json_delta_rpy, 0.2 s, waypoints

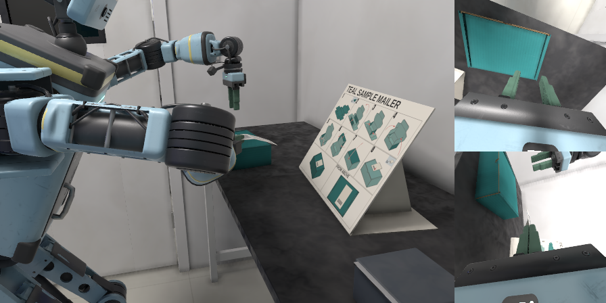R 525 33 966, 64 77 -5, 2 4 100, 0. L 583 344 1007, 1 0 -100, -9 100 -1, 40. Base. Camera 302 -916 1235, 18 94 -30, 98 -21 -5

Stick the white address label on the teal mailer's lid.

{"right": {"position": {"x": 0.8, "y": 55.8, "z": -0.1}, "rotation": {"roll": 0.0, "pitch": 0.0, "yaw": 0.4}}, "left": {"position": {"x": 0.0, "y": 0.1, "z": 0.0}}, "base": {"forward": 0.0, "left": 0.1, "turn_left": 0.0}}
